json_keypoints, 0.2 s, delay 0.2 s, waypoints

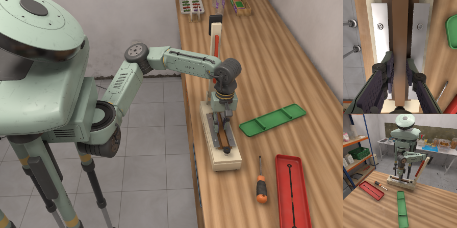R 646 130 87, 0 0 -100, 100 3 0, 20. Base. Camera 438 -662 889, 2 73 -68, 100 -4 -1
{"arm": {"points": [646.1, 130.9, 207.4, 626.6, 129.8, 87.4, 666.2, 131.2, 87.5]}, "base": [0.0, 0.0, 0.000]}

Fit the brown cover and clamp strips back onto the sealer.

{"arm": {"points": [645.2, 132.0, 206.9, 630.4, 131.0, 86.9, 660.7, 132.3, 87.0]}, "base": [0.2, -0.3, 0.000]}
